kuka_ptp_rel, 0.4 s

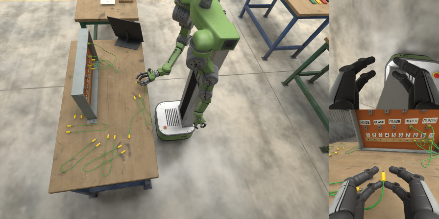R joints -52 -45 27 91 86 46 -7, 402 -34 925, 94 17 -30, 18 -98 1, 22, tips 18 -19 147, 18 19 146, -18 7 142, -18 -11 144. L joints -17 -43 24 20 0 -21 -153, -150 279 568, -27 11 -96, 96 0 -27, 40, tips 18 28 147, 18 -28 147, -18 -28 147, -18 28 147. Torso joints 824. Base. Camera 417 913 2112, -14 -48 -87, -99 14 8

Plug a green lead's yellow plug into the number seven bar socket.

R: PTP_REL {A1 -1.99, A2 0.15, A3 0.28, A4 -0.14, A5 -0.25, A6 2.41, A7 -0.91}
L: PTP_REL {A1 -1.09, A2 1.00, A3 -1.25, A4 -0.58, A5 1.09, A6 1.27, A7 -0.67}
L: GRIP(40.3)
SET_base({forward 39.7, left -87.3, turn_left -0.01})
